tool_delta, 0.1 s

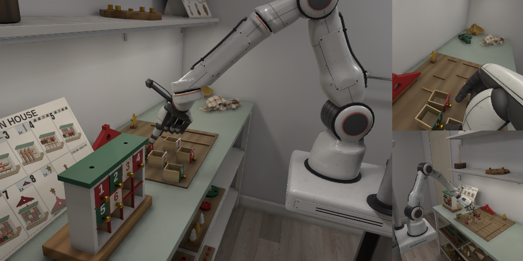R -114 447 1018, -45 89 9, 23 1 97, 33, tips 21 29 177, 21 104 178, 9 62 105, -14 57 93, -30 56 85. Base. Camera 1427, 3 38 92, 100 -7 0

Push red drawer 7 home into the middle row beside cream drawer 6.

R515543515499500498501t500500500i500500500m500500500r500500500l500500500
